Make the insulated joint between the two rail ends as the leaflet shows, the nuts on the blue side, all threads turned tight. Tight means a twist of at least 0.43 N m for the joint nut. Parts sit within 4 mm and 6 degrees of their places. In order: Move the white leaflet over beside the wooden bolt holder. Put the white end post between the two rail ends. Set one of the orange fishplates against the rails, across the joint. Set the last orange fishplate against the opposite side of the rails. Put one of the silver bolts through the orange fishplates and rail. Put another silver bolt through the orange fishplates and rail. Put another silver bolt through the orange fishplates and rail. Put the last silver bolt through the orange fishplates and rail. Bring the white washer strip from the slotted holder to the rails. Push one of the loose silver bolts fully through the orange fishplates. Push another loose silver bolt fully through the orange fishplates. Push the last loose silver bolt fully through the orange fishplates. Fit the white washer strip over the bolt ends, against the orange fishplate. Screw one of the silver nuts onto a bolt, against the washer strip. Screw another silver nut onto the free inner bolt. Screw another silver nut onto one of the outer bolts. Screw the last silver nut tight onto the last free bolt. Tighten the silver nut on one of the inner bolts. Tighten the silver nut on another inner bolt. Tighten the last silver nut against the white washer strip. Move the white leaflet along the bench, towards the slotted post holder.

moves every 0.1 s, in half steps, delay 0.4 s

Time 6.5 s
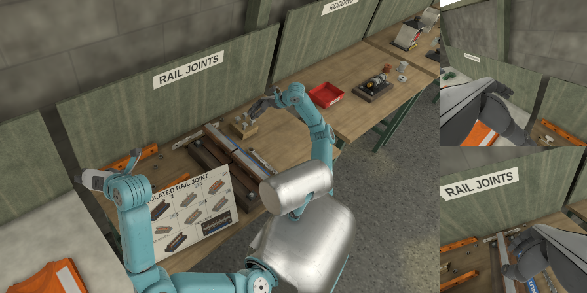C547 R556735517436568466489536593030t515524624i524570626m506570625e637748505 L437681387496571571600500506096t515512623i521394624m504394625e478711320

B483476515
B489484510
hold
hold
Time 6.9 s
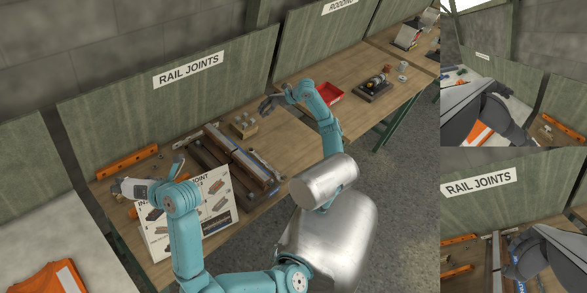C547 R567735521439568460481536591030t515524624i524570626m506570625e648748516 L460681382490571570599500515096t515512623i521394624m504394625e507711318

hold
hold
L504498502
hold
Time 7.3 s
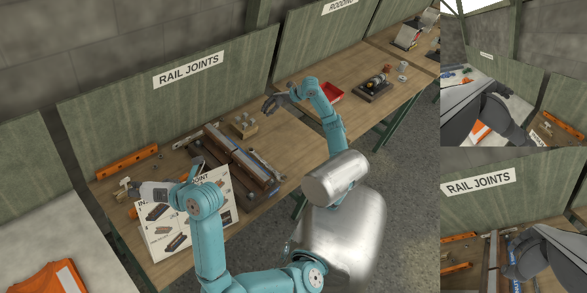C547 R571735524440568458478536591030t515524624i524570626m506570625e652748521 L469681380487571570598500518096t515512623i521394624m504394625e517710318

hold
hold
hold
R472514484500496497500
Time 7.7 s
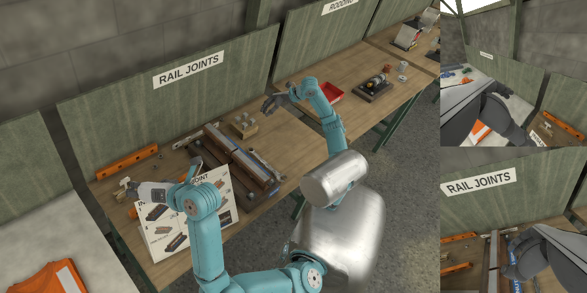C547 R570735523440568458478536591030t515524624i524570626m506570625e652748521 L468681380488571570598500518096t515512623i521394624m504394625e517710318

R442530467502492496500e457504504
R418540451501488494500e440508503
R411542441501488494500e419514499
R405540435502488493500e404516493
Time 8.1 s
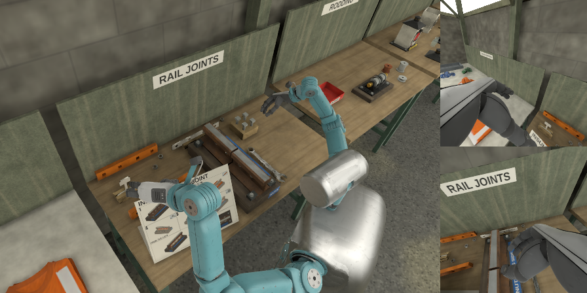C547 R570735523440568458478536591030t515524624i524570626m506570625e652748521 L468681380488571570598500518096t515512623i521394624m504394625e517711318

R403536432503488495500
R405530428503488495500
R406528427503488495500
R407524424503488495500
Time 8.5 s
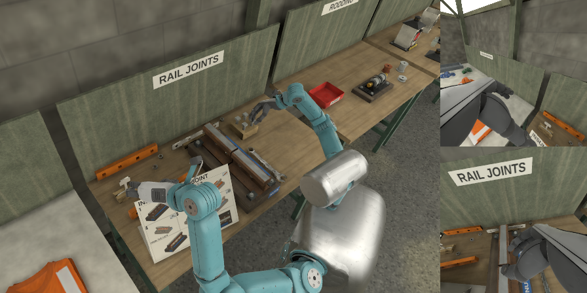C547 R555742514446571454473537589030t515524624i524570626m506570625e639750522 L468681380488571570598500518096t515512623i521394624m504394625e517710318

R408522423505488496500
R408520420506490495500
R410516419506490495500
R412514417505488496500
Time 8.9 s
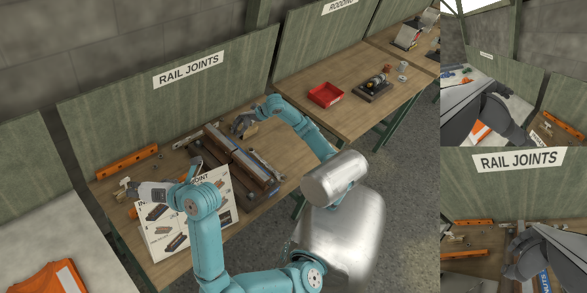C547 R535749499454575452467536587030t515524624i524570626m506570625e618753518 L468681380488571570598500518096t515512623i521394624m504394625e517710318

R412512417505488496500e422476437
R412510415505490496500e423470428
R415508412505490496500e432460427
R418508412506490498500e437454420
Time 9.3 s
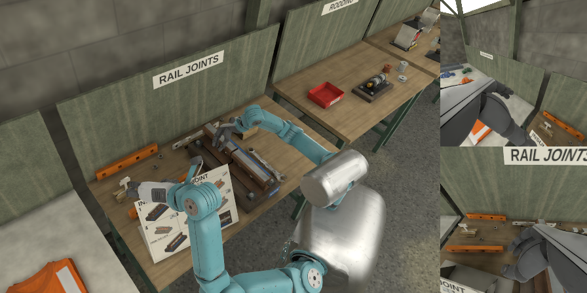C547 R515754482462578451461535585030t515524624i524570626m506570625e597751508 L468681380488571570598500518096t515512623i521394624m504394625e517710318

R423506416506492498500e447462414
R439510429504494499500e455474420
R458512446504496499500e473480442
R480508472e491488474
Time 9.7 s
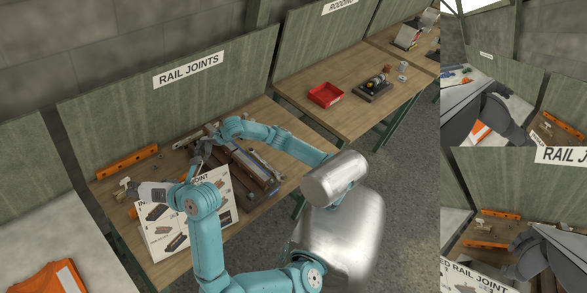C547 R496756464469581451455534583030t515524624i524570626m506570625e581745493 L468681380488571570598500518096t515512623i521394624m504394625e517711319

hold
hold
hold
R502518493
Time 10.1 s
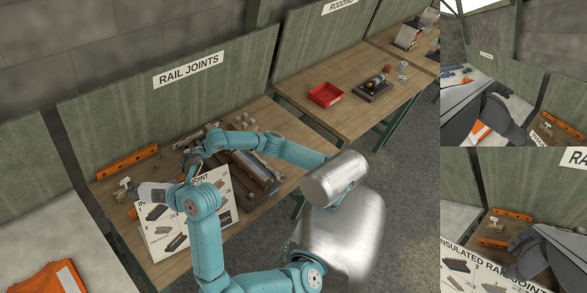C547 R483759449474584453452531582030t515524624i524570626m506570625e571738477 L468681380488571570598500518096t515512623i521394624m504394625e517711318

R504534486
R507540484
R509534485
R509532485
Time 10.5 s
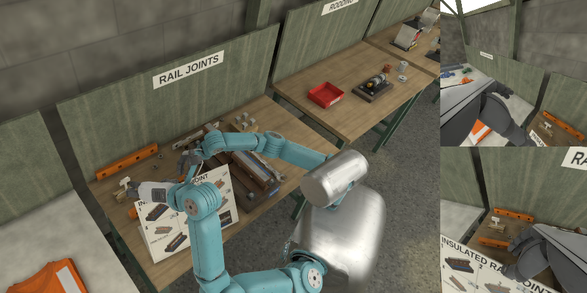C547 R483759448473584453452531582030t515524624i524570626m506570625e571737476 L468681380488571570598500518096t515512623i521394624m504394625e517710318

R507528486
R504516492
hold
hold
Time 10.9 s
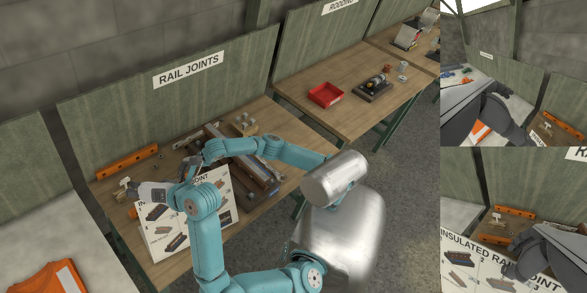C547 R484766445473584453452531582030t515524624i524570626m506570625e572743477 L468681380488571570598500518096t515512623i521394624m504394625e517710318

Rt500503500i500496500m500498500
Rt500505500i500494500m500495500
Rt500505500i500494500
Rt500505500i500494500m500495500
Rt500504500i500494500m500495500
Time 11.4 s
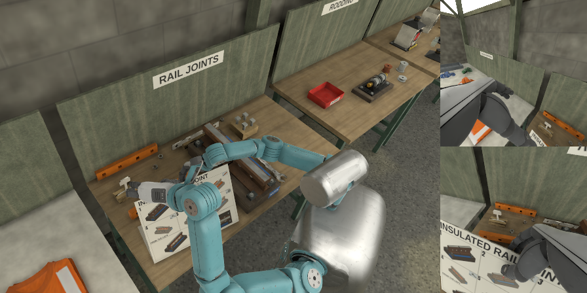C547 R485770443473584453452531582030t515524624i524570626m506570625e572745478 L468681380488571570598500518096t515512623i521394624m504394625e517710318

Rt500504500i500494500m500495500
Rt500504500i500494500m500495500
Rt500504500i500494500m500495500
Rt500504500i500493499m500495500
